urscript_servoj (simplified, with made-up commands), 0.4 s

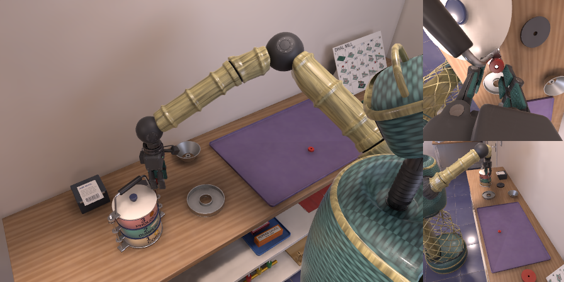R joints 119 1 56 87 -54 -63 21, 722 200 206, 0 0 -100, 74 -67 0, 37. Torso joints 729. Base. Camera -46 583 1087, 59 -49 -65, -65 -76 -3
servoj([2.0847, 0.0099, 0.9825, 1.5145, -0.9506, -1.1040, 0.3607])
rq_move(170)
set_torso([0.729])
set_base([0.000, 0.000, 0.0000])

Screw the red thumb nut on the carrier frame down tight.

servoj([2.0277, 0.0476, 1.0553, 1.4993, -1.0343, -1.1703, -0.1080])
set_torso([0.728])
set_base([0.000, 0.000, -0.0005])
